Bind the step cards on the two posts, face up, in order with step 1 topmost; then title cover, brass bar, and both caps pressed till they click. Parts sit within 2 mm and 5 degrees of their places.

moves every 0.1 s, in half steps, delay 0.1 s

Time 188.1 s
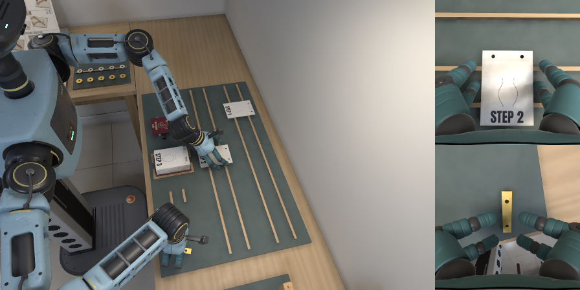C555 R485722305500600500488500401025t519480609i519521609m481520609r481480609e430652253 L516723392556582512522500403088t519553631i519448631m481447631r481552632e447651445

Lr500500499
Lm500501500
Lt500496499i500506500m500506500r500496499
Lr500495500
Lt500496500r500494501
Lt500496501m500507501r500494501
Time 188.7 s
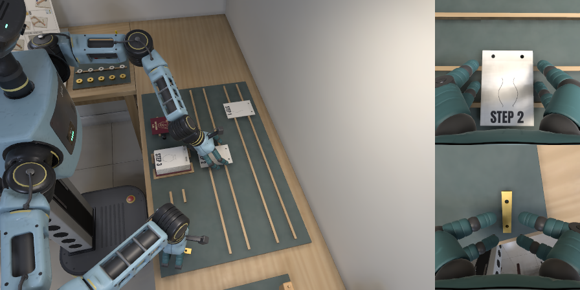C555 R485722305500600500488500401025t519480609i519521609m481520609r481480609e430652253 L516724392556582513522500403081t519549631i519452631m481448630r481551630e447651445

Lt500495501i500506501m500508501r500492501
Lt500492500i500512501m500513501r500486501
Lt500491500i500515500m500517501r500482501
Li500513499r500483500
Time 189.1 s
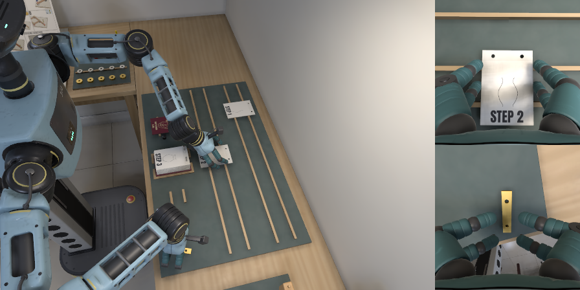C555 R485722305500600500488500401025t519480609i519521609m481520609r481480609e430652253 L516723391556582513522500402067t519543631i519460631m481451631r481548631e447651445

L497492504t500504500i500492500m500504500r500497500
L497474504m500504500r500497500
L498448502i500488500m500505500r500496500
L498422502500500498500m500506500r500495500
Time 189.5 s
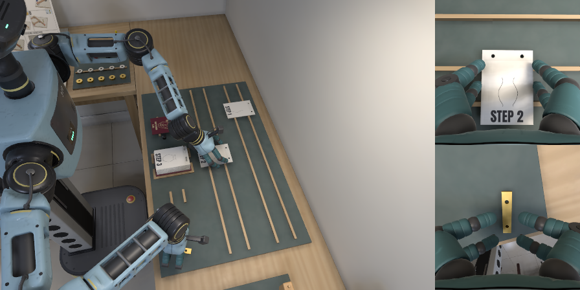C555 R485722305500600500488500401025t519480609i519521609m481520609r481480609e430652253 L516722392555582513522500402069t519544631i519458632m481451631r481548631e446651446

L488408500500500502500r500494500
L472402495499500506500m500507501
L445418490498500512500r500493500
L414446483497500516500m500508501r500492500e491460515
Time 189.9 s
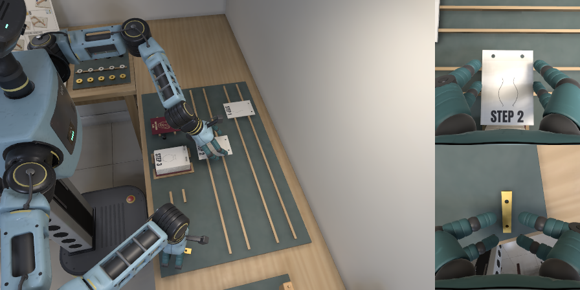C555 R485722305500600500488500401025t519480609i519521609m481520609r481480609e430652253 L513707391554583512522500403074t519545631i519455631m481452631r481548631e446644448

L390476479497500518500
L376496478497498518500m500509501r500491501
L374504476497498518500m500510500
L378508477497498518500r500490501
